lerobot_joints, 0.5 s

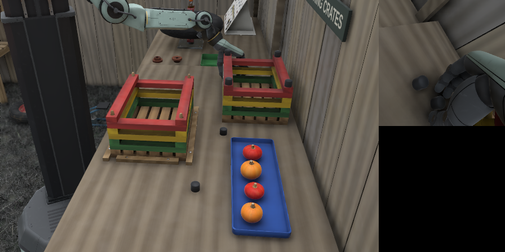R joints -85 31 52 -23 -49 13, 202 681 872, 25 -6 -97, 24 97 0, 36, tips 19 28 148, 31 83 150, 8 84 150, -14 48 79. Torso joints 792. Base. Camera 1414 -59 1483, -78 35 -52, 41 91 0
{"j1.pos": -84.7, "j2.pos": 30.7, "j3.pos": 52.5, "j4.pos": -22.9, "j5.pos": -49.4, "j6.pos": 13.3, "grip.pos": 31, "thumb_x.pos": 19.2, "thumb_y.pos": 28.3, "thumb_z.pos": 148.4, "index_x.pos": 31.0, "index_y.pos": 83.3, "index_z.pos": 149.5, "middle_x.pos": 8.5, "middle_y.pos": 83.6, "middle_z.pos": 150.1, "ring_x.pos": -13.5, "ring_y.pos": 48.1, "ring_z.pos": 79.3, "t1.pos": 792.0, "forward.pos": 0.0, "left.pos": 0.0, "turn_left.pos": 0.0}

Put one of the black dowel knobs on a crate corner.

{"j1.pos": -84.7, "j2.pos": 30.8, "j3.pos": 52.2, "j4.pos": -23.0, "j5.pos": -49.1, "j6.pos": 13.5, "grip.pos": 11, "thumb_x.pos": 20.8, "thumb_y.pos": 47.5, "thumb_z.pos": 144.4, "index_x.pos": 29.6, "index_y.pos": 73.0, "index_z.pos": 147.8, "middle_x.pos": 7.5, "middle_y.pos": 71.3, "middle_z.pos": 147.1, "ring_x.pos": -13.5, "ring_y.pos": 48.6, "ring_z.pos": 77.3, "t1.pos": 791.9, "forward.pos": 0.0, "left.pos": 0.0, "turn_left.pos": 0.0}
